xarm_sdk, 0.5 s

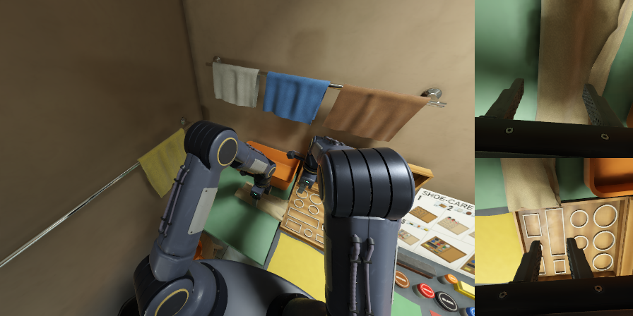R 494 -144 173, 0 1 -100, 97 -26 0, 31. L 466 25 61, -1 0 -100, 96 -29 -1, 74. Base. Head 15 45. Camera 52 21 736, 68 18 -71, 26 -97 0
right.set_servo_cartesian([493.7, -143.8, 172.9, -179.9, -0.5, 74.9])
right.set_gripper_position(239)
left.set_servo_cartesian([466.4, 25.1, 61.4, -179.6, 0.1, 73.4])
left.set_gripper_position(570)
base.move(0.0, 0.0, 0.0)
head.move(14.9, 45.1)

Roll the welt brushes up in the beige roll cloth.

right.set_servo_cartesian([493.4, -143.8, 173.0, -179.9, -0.5, 74.9])
left.set_servo_cartesian([467.5, 23.9, 39.5, -179.6, 0.1, 73.4])
base.move(-0.2, 0.0, 0.0)
head.move(15.1, 45.0)
